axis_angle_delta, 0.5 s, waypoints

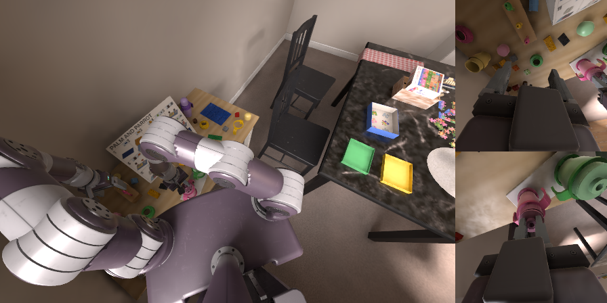R 284 108 142, -13 -16 -98, 50 -86 8, 20. L 330 384 245, 0 -1 -100, 0 -100 1, 80. Base. Camera 3 -18 939, 44 -15 -89, -32 -95 0

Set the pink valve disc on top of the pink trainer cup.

right position: -0.4 -0.6 -0.6; rotation: 0.80 -0.60 0.00 11.2; gripper: 0.0
left position: 0.0 0.0 0.0
base: 0.0 0.0 0.0
